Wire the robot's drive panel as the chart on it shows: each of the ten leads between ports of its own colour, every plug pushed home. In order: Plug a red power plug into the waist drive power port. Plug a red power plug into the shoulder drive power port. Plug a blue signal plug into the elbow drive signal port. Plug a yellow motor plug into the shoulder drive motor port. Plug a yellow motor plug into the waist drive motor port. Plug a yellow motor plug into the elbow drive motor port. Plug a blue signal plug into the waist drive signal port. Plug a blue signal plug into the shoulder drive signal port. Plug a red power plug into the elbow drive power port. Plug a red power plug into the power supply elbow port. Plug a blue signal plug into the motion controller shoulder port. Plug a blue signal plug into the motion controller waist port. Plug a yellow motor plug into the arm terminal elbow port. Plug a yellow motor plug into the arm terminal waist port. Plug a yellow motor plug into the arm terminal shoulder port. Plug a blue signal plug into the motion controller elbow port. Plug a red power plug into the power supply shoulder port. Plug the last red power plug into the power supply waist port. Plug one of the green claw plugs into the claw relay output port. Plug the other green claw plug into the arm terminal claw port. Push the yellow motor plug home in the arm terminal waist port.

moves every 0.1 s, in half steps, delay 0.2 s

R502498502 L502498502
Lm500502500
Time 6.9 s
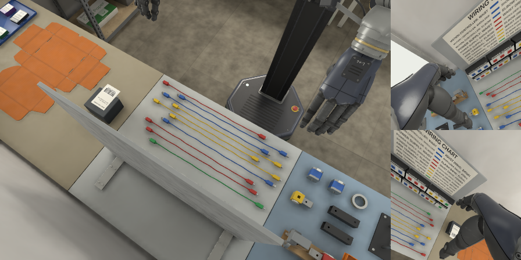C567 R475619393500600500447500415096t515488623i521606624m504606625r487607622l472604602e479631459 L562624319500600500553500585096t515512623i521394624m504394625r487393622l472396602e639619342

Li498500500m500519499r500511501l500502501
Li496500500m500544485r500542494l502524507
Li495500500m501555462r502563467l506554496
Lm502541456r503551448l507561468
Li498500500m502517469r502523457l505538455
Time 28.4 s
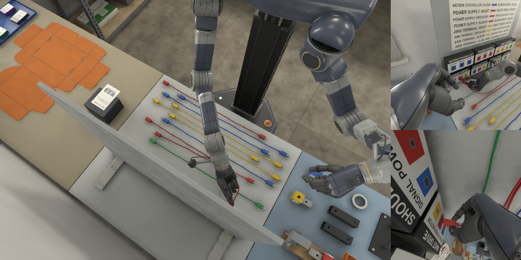C567 R525745281534504406506600506002t513535624i516558625m506545563r490543555l478542551e498726403 L581694296448578534571517568012t515472624i516435625m506456574r490460566l478461560e634713349

Ri504477490
R493492495t504521492
hold
R495494497
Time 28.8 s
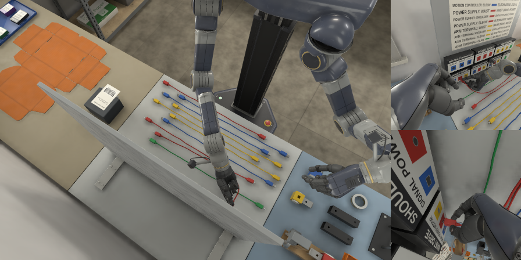C567 R525745280534504406506600506001t512536623i516558625m506545563r490543555l478542551e498726402 L581694296448578534571517568012t515472624i516435625m506456574r490460566l478461560e634713349

hold
hold
hold
hold
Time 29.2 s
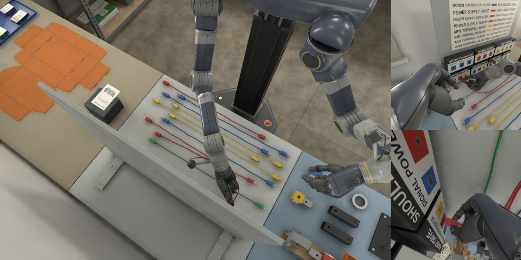C567 R525744280534504406506600506000t511537623i516557625m506545563r490543555l478542551e498726402 L581694296448579534571517568012t515472624i516435625m506456574r490460566l478461560e634713349

hold
hold
R495496495
R495498493t507528487i506470484
R492496491t507530486i506468483
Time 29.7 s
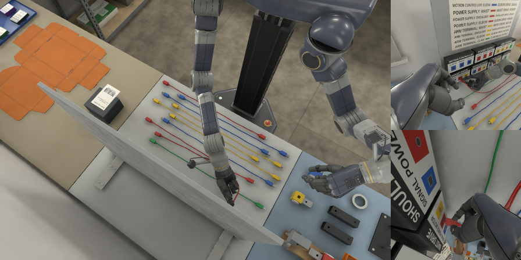C567 R525744280534504406506600506000t511537623i516557625m506545563r490543555l478542551e498725402 L581694296448579534571517568012t515472624i516435625m506456574r490460566l478461560e634713349

R490492490t508530485
R490490488i506468482
R490488488496502499500
R492486487
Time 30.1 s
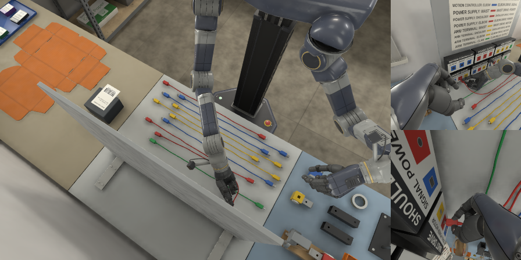C567 R524745279534505406506600507000t509540622i517557625m506545563r490543555l478542551e498725401 L581694296448578534571517568012t515472624i516435625m506456574r490460566l478461560e634713349

hold
hold
R497486496
R500486502
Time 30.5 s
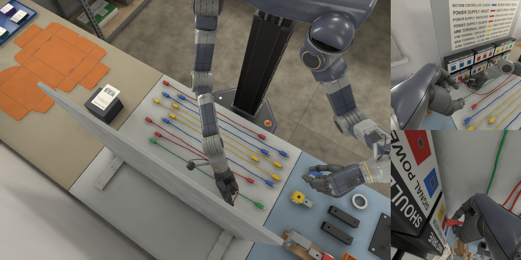C567 R524746279534504406506600507000t508540622i516558626m506545563r490543555l478542551e498725401 L581694296448579534571517568012t515472624i516435625m506456574r490460566l478461560e634713349

R500486498
R497486494
R494486491
R492484487
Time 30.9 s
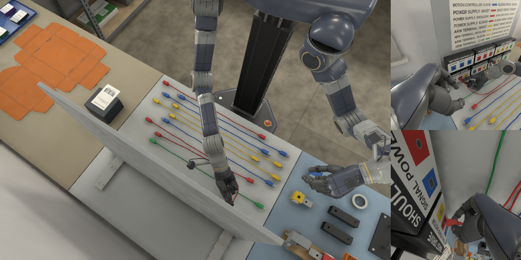C567 R524745279533504406506600507000t509539622i516559626m506545563r490543555l478542551e498725402 L581694296448579534571517568012t515472624i516435625m506456574r490460566l478461560e634713349

R491482485
R489482484
hold
hold
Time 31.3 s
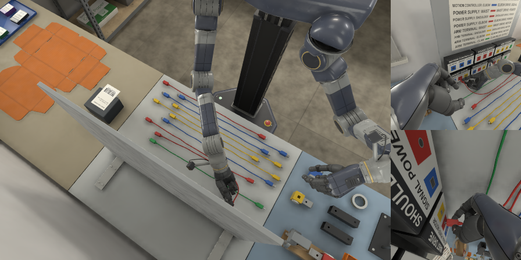C567 R524745279534505406506600507000t508540622i516560626m506545563r490543555l478542551e498725401 L581694296448578534571517568012t515472624i516435625m506456574r490460566l478461560e634713349

R494482491t510525488i506466483
R497482494t510521492i505470487
R500482500t509518494i504473489
R503484504t508516495i504475490
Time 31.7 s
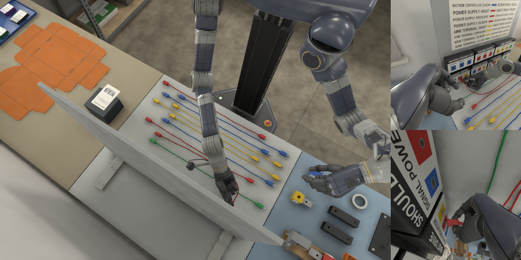C567 R524745279534504406506600507000t509539622i516560626m506545563r490543555l478542551e498725401 L581694296448578534571517568012t515472624i516435625m506456574r490460566l478461560e634713349

R505488505t505515495i503477491
R506490509t505516494
R508494513t504516494i504479492
R511494514t503516495i504479493
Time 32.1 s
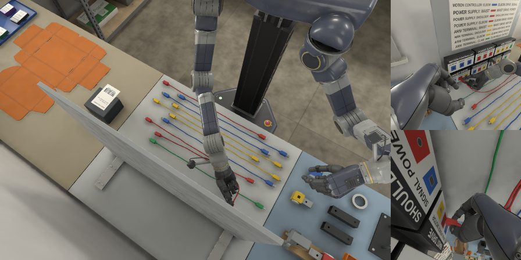C567 R524744280533503406506600506001t513536624i515560626m506545563r490543555l478542551e499726402 L581694296448578534571517568012t515472624i516435625m506456574r490460566l478461560e634713349

R509496517t503515495i504480493
R507500515t503515495i503481493
hold
hold
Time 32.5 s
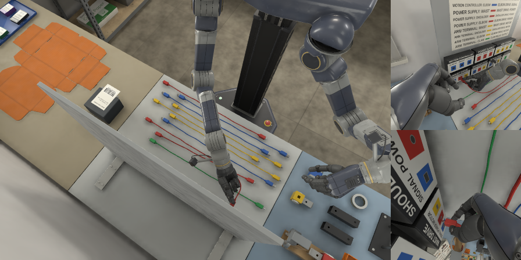C567 R526743282533503406506600505002t513535624i518558626m506545563r490543555l478542551e499727405 L581694296448578534571517568012t515472624i516435625m506456574r490460566l478461560e634713349

hold
hold
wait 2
R498502500500500498500
R495506497499500496500
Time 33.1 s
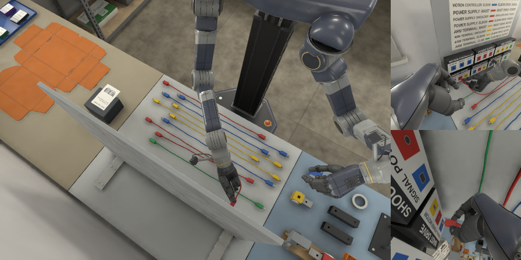C567 R527743283533503406506600505002t512535624i517558626m506545563r490543555l478542551e499727405 L581694296448578534571517568012t515472624i516435625m506456574r490460566l478461560e634713349

R493508495499498494500
R493508497
R496504501500500498500
R498500502
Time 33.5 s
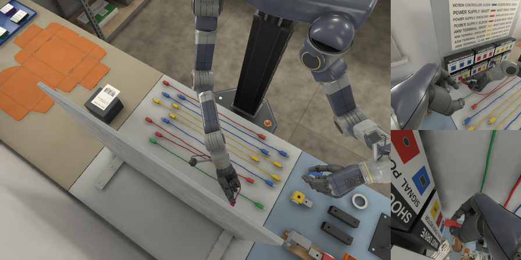C567 R526745282534501406509599505002t512535624i517558626m506545563r490543555l478542551e499727404 L581694296448579534571517568012t515472624i516435625m506456574r490460566l478461560e634713349

hold
hold
R500498502500500502500
R498498500501500504500
R498500500501500504500
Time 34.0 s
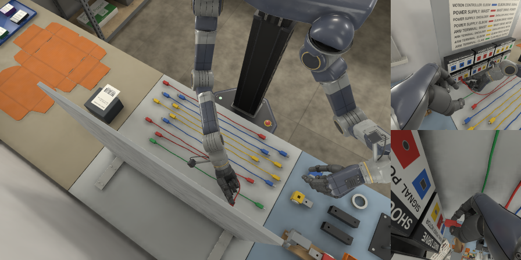C567 R525745281534501406510599505002t512535624i517558626m506545563r490543555l478542551e499727404 L581694296448578534571517568012t515472624i516435625m506456574r490460566l478461560e634713349

R498500500499500504500
R500498500499500504500
R500498500501500504500
R498498498
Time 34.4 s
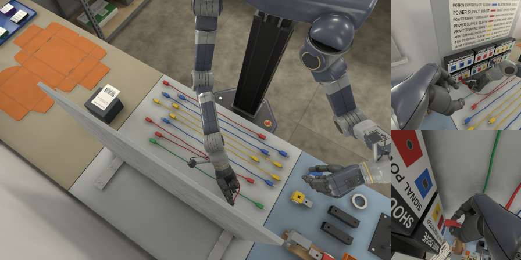C567 R525746281534502406506600505002t512535624i517558626m506545563r490543555l478542551e499727404 L581694296448578534571517568012t515472624i516435625m506456574r490460566l478461560e634713349

R495498497
R493496497
R493494495
hold
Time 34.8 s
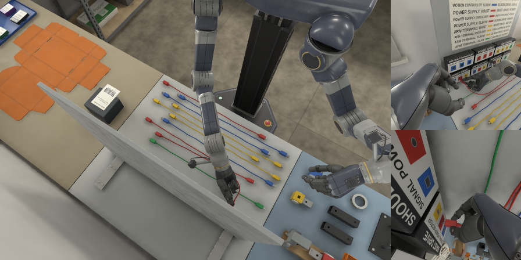C567 R525746280534503406505600505001t511535624i517558626m506545563r490543555l478542551e499726403 L581694296448579534571517568012t515472624i516435625m506456574r490460566l478461560e634713349

hold
R498494498498500500500
hold
hold
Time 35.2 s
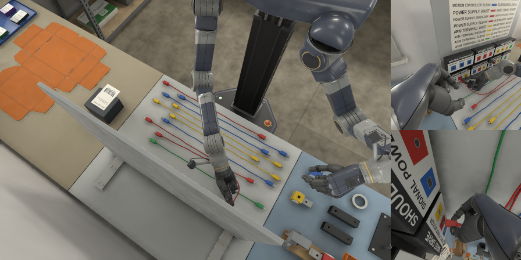C567 R524746280534504406505600506001t511535624i517558626m506545563r490543555l478542551e499726402 L581694296448578534571517568012t515472624i516435625m506456574r490460566l478461560e634713349

R495492497t507518494i503479492r500500501
R493490493t508529488i505469485l501500501
R490488492t509533484i504464480
R492486489i500463479
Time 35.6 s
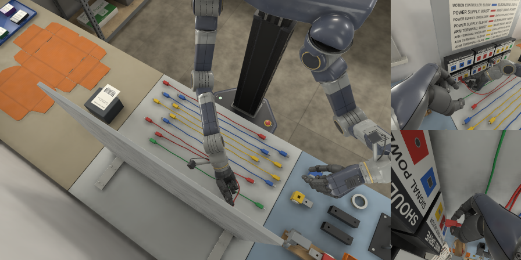C567 R525746280534504406505600506000t512537624i523558627m506545563r490543556l478542551e499726402 L581694296448578534571517568012t515472624i516435625m506456574r490460566l478461560e634713349

Ri505464479
R497488494t513528486i506465480r500500499l500500499
hold
hold
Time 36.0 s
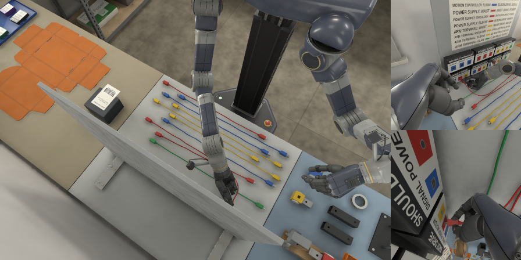C567 R524745279534504406505600506000t508540622i517557626m506545563r490543556l478542551e499725401 L581694296448579534571517568012t515472624i516435625m506456574r490460566l478461560e634713349

R499488496
R499486496t514529486
R499484492
R496482491
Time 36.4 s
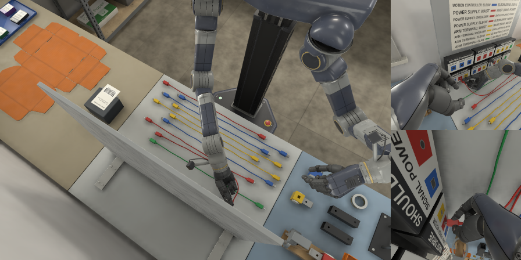C567 R524745279534504406505600506000t508539623i517557626m506545563r490543556l478542551e499725402 L581694296448579534571517568012t515472624i516435625m506456574r490460566l478461560e634713349

R494482487
R491480485
R488478482
R488478480t515529486i507463480
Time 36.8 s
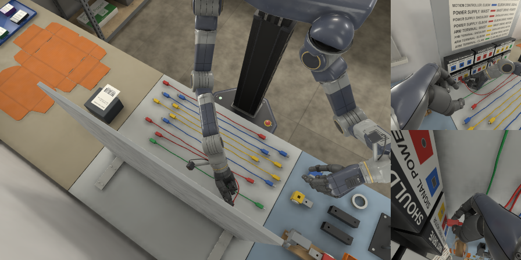C567 R524745279535505406505600507000t508539623i517559626m506545563r490543556l478542551e499725401 L581694296448579534571517568012t515472624i516435625m506456574r490460566l478461560e634713349

Rt511530485
hold
hold
hold
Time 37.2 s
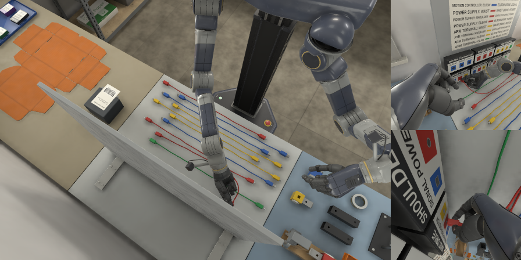C567 R523745278535505406505600507000t508539622i515560627m506545563r490543556l478542551e498724400 L581694296448579534571517568012t515472624i516435625m506456574r490460566l478461560e634713349

R491480483
R490478481
hold
hold
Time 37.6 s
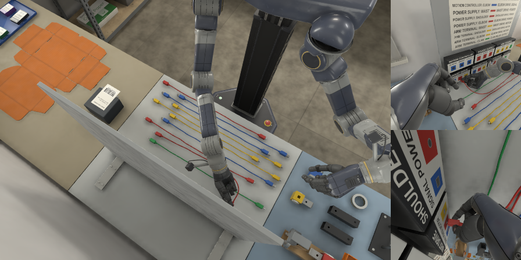C567 R523745278535506406505600508000t507540622i515561627m506545563r490543556l478542551e498724400 L581694296448579534571517568012t515472624i516435625m506456574r490460566l478461560e634713349

R494480487
hold
R494482487
R497490492
R500498498t508523490i506469486
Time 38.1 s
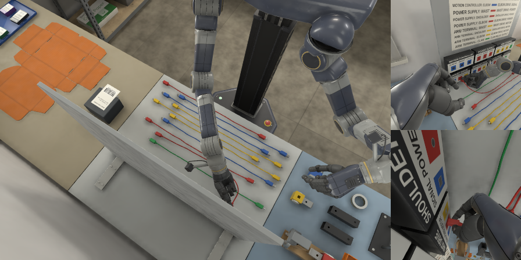C567 R523744277535505406505600508000t508540622i515561627m506545563r490543556l478542551e498724399 L581694296448579534571517568012t515472624i516435625m506456574r490460566l478461560e634713349

R502502500t503508497i502489497
R502504502t499500500i500501500
Rt500499500i500503500
R502502502t500499500i499505500
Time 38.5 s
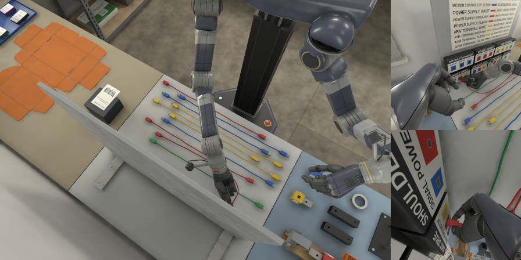C567 R523745278534503406505600505002t508536623i516560627m506545563r490543556l478542551e499725401 L581694296448579534571517568012t515472624i516435625m506456574r490460566l478461560e634713349

R501502504t500498499i499505500
R498498511t504493500i499506499m500498503r500498504l500498504
R495490525t507492501i500503499m500499504r500499503l500499503
R490480545t507494501i500501499m500499507r500498507l501498506
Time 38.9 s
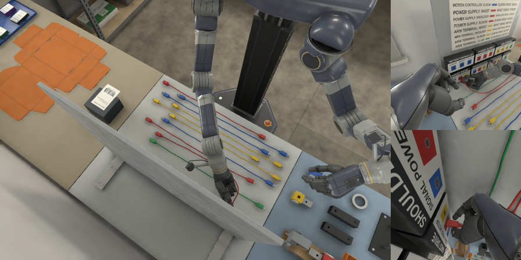C567 R523745278534503406505600505008t508532623i515566626m506545564r490543557l478541551e499725401 L581694296448578534571517568012t515472624i516435625m506456574r490460566l478461560e634713349

R486470570499498504500t503498501i500499500m500500504r500500504l501500503
R485464586498494509500t501501501r500500504l500500503
R492470577493484520500t500501500m500500502r500500502l500500502
R500482553489474530500r500500502
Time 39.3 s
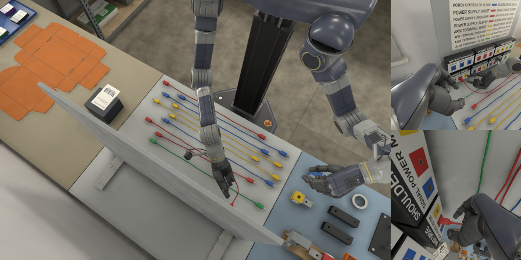C567 R521740292536504407502600505014t515527624i515567626m507544569r490541563l478540557e498731413 L581694296448578534571517568012t515472624i516435625m506456574r490460566l478461560e634713349

R505492529489470537500m500500502
R509498515489470541500m500500502r500500501l501500501
R512500508487468541500m500500502r500499501
R514498508487468539500m500500502
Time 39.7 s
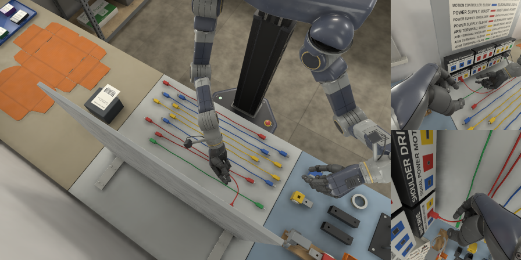C567 R522738300553509416475597494013t515528624i515567626m507543572r490541565l478540558e496733418 L581694296448578534571517568012t515472624i516435625m506456574r490460566l478461560e634713349

R512498508489470539500m500500502r500499501l500499501
R512498508489470539500
R514498508487468539500
R514498508487468539500
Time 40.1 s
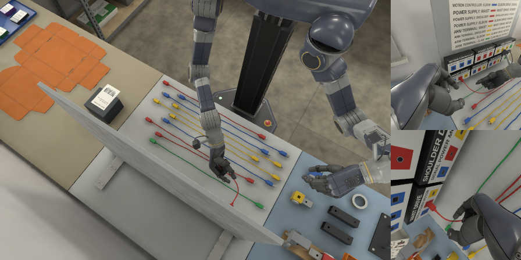C567 R526739302569522431448582474012t515528624i515567626m507543574r490540566l479539560e495733417 L581694296448579534571517568012t515472624i516435625m506456574r490460566l478461560e634713349

R514496508489470539500
R516494509489470539500
R516494509489470539500
R516494507489470539500
